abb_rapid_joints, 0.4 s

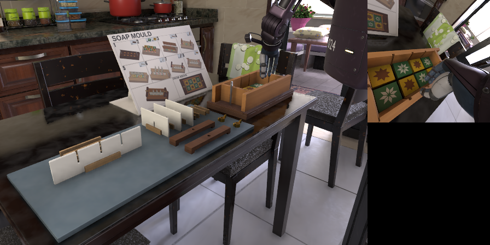R joints 29 122 -95 119 41 -41 141, 108 -567 883, 4 9 -100, -20 -98 -9, 20, tips 13 23 104, 17 55 106, 3 56 105, -11 56 102, -23 58 92. Torso joints 672. Base. Camera 349 471 1166, 4 -91 -42, -100 -4 -1
MoveAbsJ [29.2,122.2,-94.5,118.7,40.5,-40.7,140.9], vmax, fine, tool0;
g_MoveTo 20.2;
Set_thumb [12.9,22.6,104.4];
Set_index [17.3,55.3,105.8];
Set_middle [3.3,55.6,105.4];
Set_ring [-10.6,56.5,101.8];
Set_little [-23.4,58.1,92.0];
Set_torso [672.4];
Set_base [0.0,0.0,0.0];

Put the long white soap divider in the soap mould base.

MoveAbsJ [34.0,119.9,-91.8,132.2,26.8,-47.6,142.1], vmax, fine, tool0;
g_MoveTo 20.1;
Set_thumb [12.8,22.8,104.4];
Set_index [17.3,55.7,105.8];
Set_ring [-10.6,56.4,101.8];
Set_little [-23.5,58.0,92.1];
Set_base [0.1,0.1,0.0];
